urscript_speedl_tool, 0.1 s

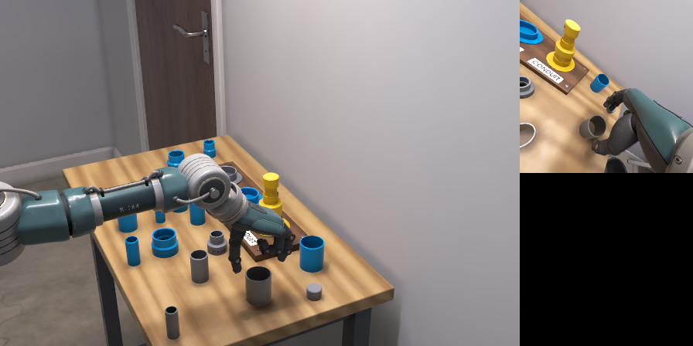R -10 708 1007, 0 100 0, 88 0 48, 70, tips 15 5 124, 23 89 126, 6 89 125, -10 40 66, -21 39 60. Base. Camera 796, -1 47 88, 100 1 0

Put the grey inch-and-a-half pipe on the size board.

speedl(in_tool([0.001, -0.002, 0.053, 0.00, 0.00, 0.00]), a=5)
rq_move(76)
set_thumb([0.000, 0.030, 0.000])
set_index([0.000, -0.026, 0.000])
set_middle([0.001, -0.026, 0.000])
set_ring([0.000, 0.000, 0.000])
set_little([0.000, 0.000, 0.000])
set_base([0.000, 0.000, 0.00])
